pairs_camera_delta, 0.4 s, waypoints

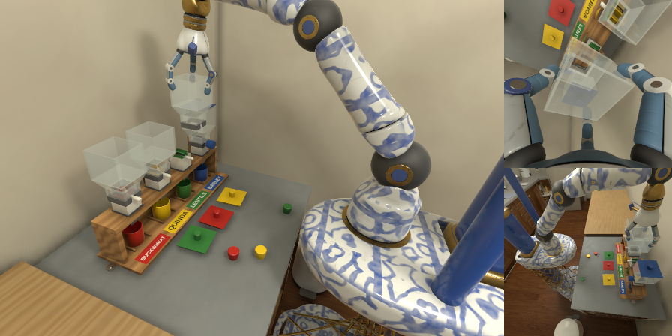R -180 -246 756, -20 82 54, -91 -35 20, 95, tips 0 -54 147, 50 27 146, -49 26 146. Base. Camera 609, 7 -86 -51

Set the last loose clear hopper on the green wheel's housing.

position x=-51 y=+53 z=+33 rotation rx=+0.1 ry=-0.4 rz=+0.4 grip=-15 thumb thumb_x=+0 thumb_y=+30 thumb_z=-6 index index_x=-46 index_y=-22 index_z=-14 middle middle_x=+46 middle_y=-21 middle_z=-14 | base forward=+0 left=+0 turn_left=+0.0
